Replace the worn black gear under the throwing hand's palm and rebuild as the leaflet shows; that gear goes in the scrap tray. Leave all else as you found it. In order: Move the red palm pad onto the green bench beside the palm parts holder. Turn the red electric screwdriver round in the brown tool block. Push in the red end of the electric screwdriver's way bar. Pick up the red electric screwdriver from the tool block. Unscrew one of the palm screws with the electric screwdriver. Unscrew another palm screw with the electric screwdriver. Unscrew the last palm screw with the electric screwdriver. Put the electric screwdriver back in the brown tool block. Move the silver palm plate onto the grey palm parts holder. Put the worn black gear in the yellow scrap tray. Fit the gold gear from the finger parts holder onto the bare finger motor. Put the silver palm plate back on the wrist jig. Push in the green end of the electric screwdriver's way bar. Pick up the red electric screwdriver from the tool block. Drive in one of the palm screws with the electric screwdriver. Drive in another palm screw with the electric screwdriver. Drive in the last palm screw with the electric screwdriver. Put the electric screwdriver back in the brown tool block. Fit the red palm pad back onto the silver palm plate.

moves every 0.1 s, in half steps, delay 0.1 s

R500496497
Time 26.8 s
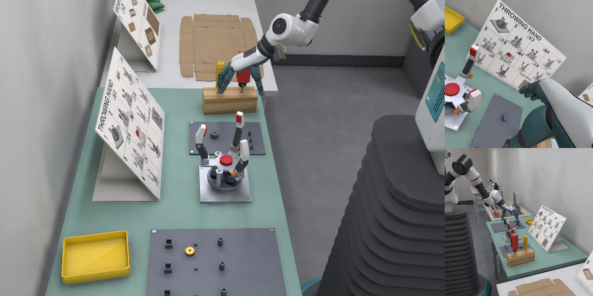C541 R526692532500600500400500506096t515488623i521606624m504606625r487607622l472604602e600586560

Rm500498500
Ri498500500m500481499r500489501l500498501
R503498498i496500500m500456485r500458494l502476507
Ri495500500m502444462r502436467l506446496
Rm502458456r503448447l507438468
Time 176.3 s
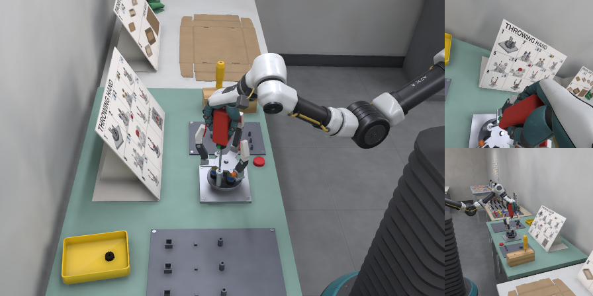C541 R511689484500600501410500544036t509521624i521570625m504573625r487573622l472568609e602680481

Rt512542484i499480494m500487496r501491498
Rt517542484i499482494
Rt523543484i499485495r500490497
Rt524544483
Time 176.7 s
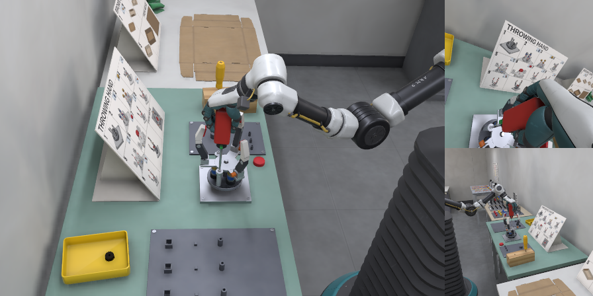C541 R511690484500600501410500543034t502520623i522566625m506573625r488575622l472568609e602680481

R505508504t525544483r500491498
R505490504499504496500t526544482
R504478502500496497500
R506474501500484500500
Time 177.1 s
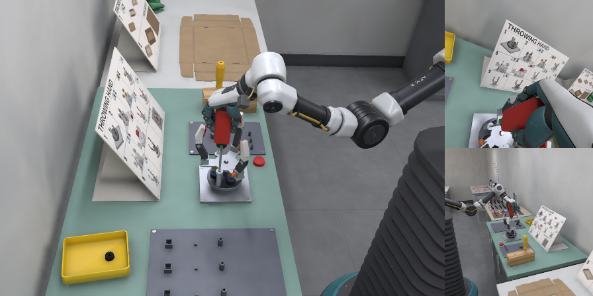C541 R511689484503600501409502541035t506520623i522567625m506573625r487574622l472568609e602679482

R507472500500472503500
R507470500500468503500t522544481i497482494m498486495
R506468498501466502500
R505466496501466502500t507541484i498478493m499486496
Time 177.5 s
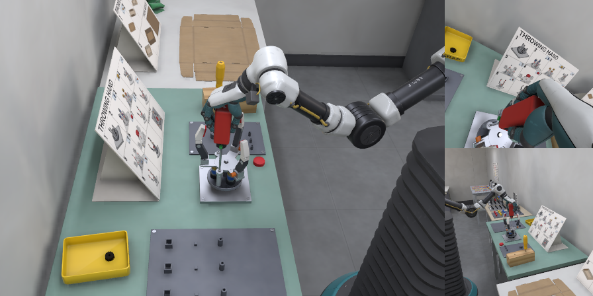C541 R512689485502600501403502522036t514521624i521571626m505573626r487572622l472568609e602682484

R506464495500468503500
R506464495500472503500r501494498
R510490497500478497500
R502504499500488497500
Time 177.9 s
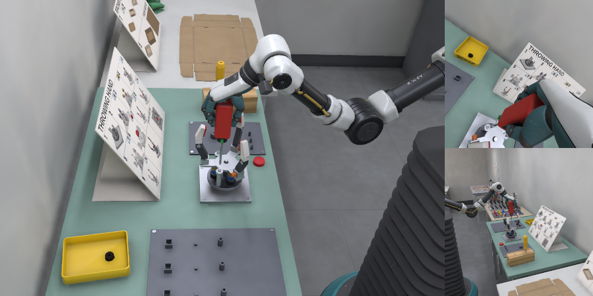C541 R513684484500600502400500499036t517521624i521572626m504572626r487570621l472568609e601681488

hold
hold
R504496499
R507494500500502500500
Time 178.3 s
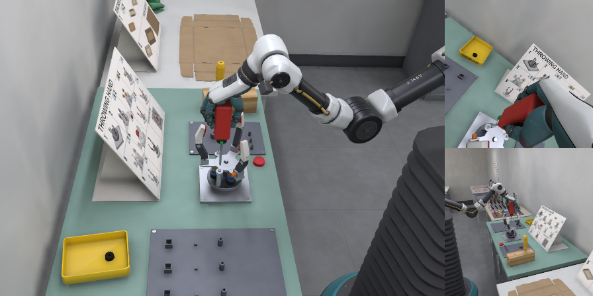C541 R512685484501600501400501498036t517521624i521572626m504572626r486570621l472568609e601681488

R510494507500514500500
R513496515500528500500
R515498521500540500500
R517498523498544501500
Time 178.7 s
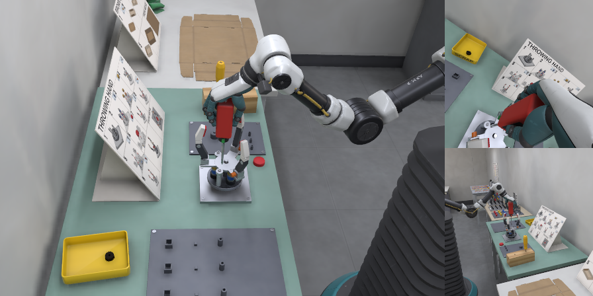C541 R514685487501600501401501513036t517521624i521572626m504572626r486570621l472568609e602682487

R518496521498544501500
R521494522501542502500
R531496522501536502500
R542498524500526500500
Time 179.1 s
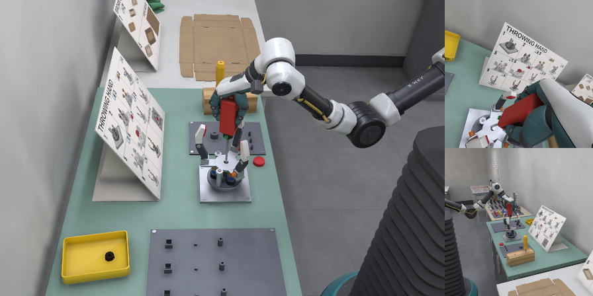C541 R517685492500600500408500539036t517521624i521572626m504572626r486570621l472568609e603684486

R553500521500514500500
R553498515
R538498507
hold
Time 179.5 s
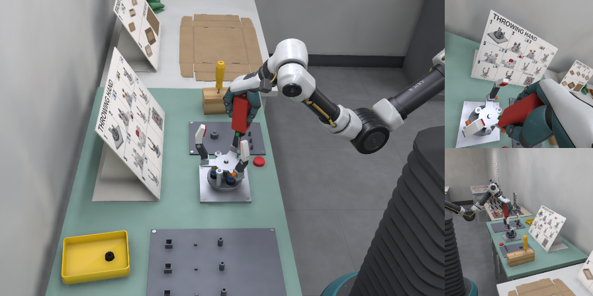C541 R526686495500600500411500545036t517521624i521572626m504572626r486570621l472568609e608689487

hold
hold
hold
R506496498
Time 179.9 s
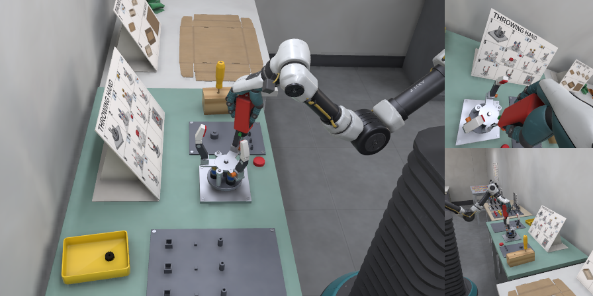C541 R526686495500600500411501545036t517521624i521572626m504572626r486570621l472568609e608689487

R508498497500502500500
R506502495t501541483i499476492r501496500
R505506496
R503510498
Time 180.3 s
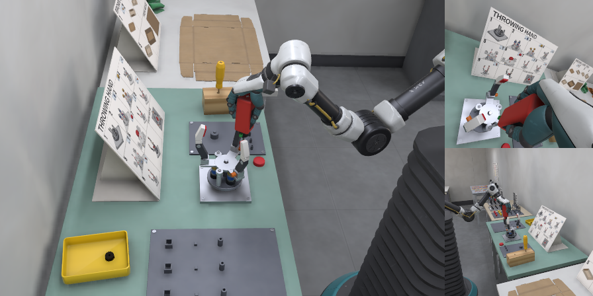C541 R526687495500600500411501546036t516521624i521572626m504572626r486570622l472568609e608690486

R503516498r502494499
R503526498
R503536498
R503538498t504540484r501493498
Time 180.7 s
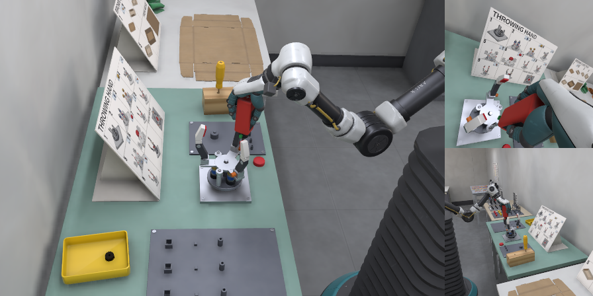C541 R526688495499600500411499546035t516522624i521572625m504572626r487570622l472568609e609691486

hold
hold
hold
hold
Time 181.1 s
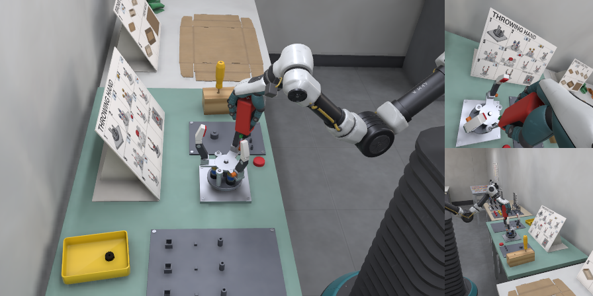C541 R527688495498600500411498546035t518521624i520572625m504571625r486568621l472568609e609691487

hold
hold
hold
hold
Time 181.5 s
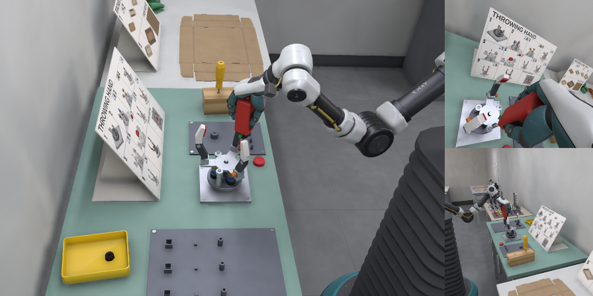C541 R526688495498600500411498546035t519522624i520572625m504571625r486568621l472568609e609691487

hold
hold
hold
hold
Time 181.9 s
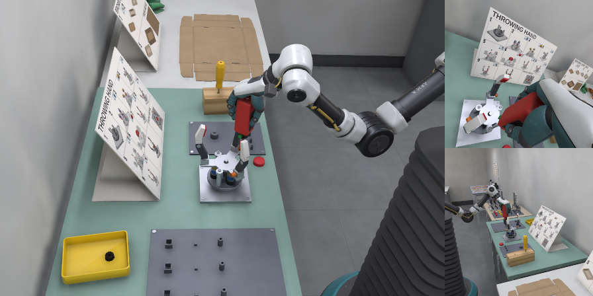C541 R526688495498600500411498546035t519522624i520572625m504571625r486568621l472568609e609691487

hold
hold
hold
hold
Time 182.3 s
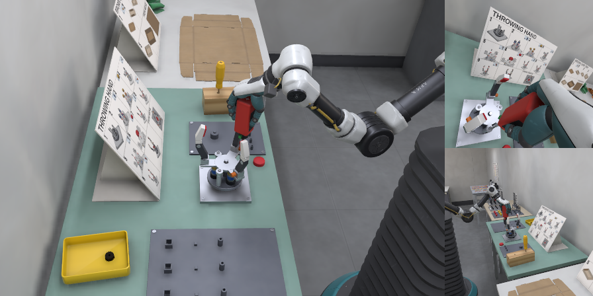C541 R526689495498600500411499546035t519522624i520572625m504571625r486568621l472568609e610691487

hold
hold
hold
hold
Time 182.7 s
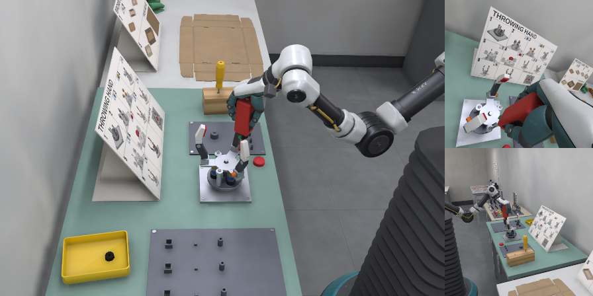C541 R526689495498600500411499546035t519522624i520572625m504571625r486568621l472568609e610692487

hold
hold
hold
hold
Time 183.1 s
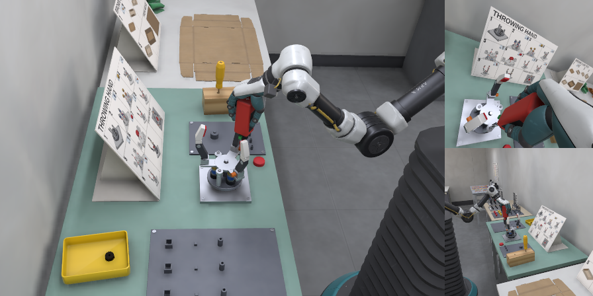C541 R526689495498600500411499546035t519522624i520572625m504571625r486568621l472568609e610691487

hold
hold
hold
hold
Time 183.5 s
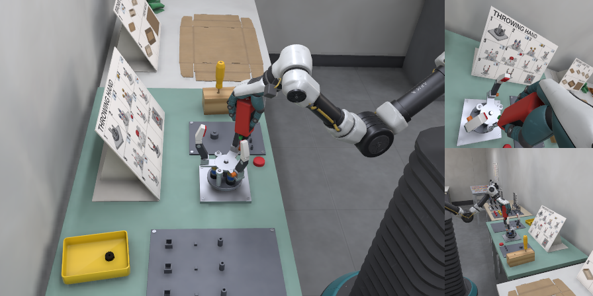C541 R527689495499600499411499546035t519522624i520572625m504571625r486568621l472568609e609691487

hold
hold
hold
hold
